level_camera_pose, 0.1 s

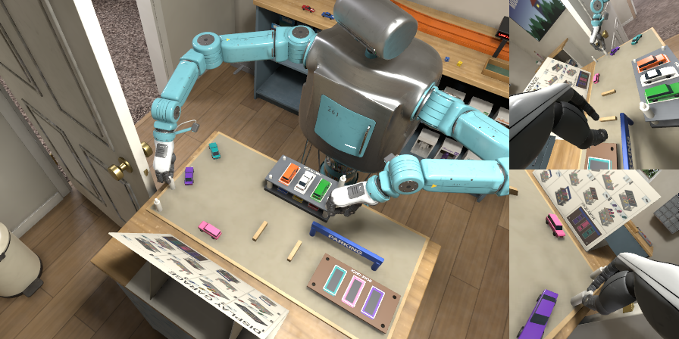R -251 983 683, 0 100 0, -22 0 -98, 0, tips 16 35 124, 16 56 125, 7 43 72. L 244 861 493, 0 100 -1, 100 0 0, 11, tips 15 -29 124, 15 -65 126, 7 -43 74. Base. Camera 1910, 2 81 59, 100 -2 0
R437746421500600500478500402000t500500500i500500500m500500500 L561715373500600499600500500011t500500500i500500500m500500500 B500500500

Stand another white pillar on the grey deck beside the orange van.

R437745421500600500478500402000t500505499i501496500m500500497 Lt500500501
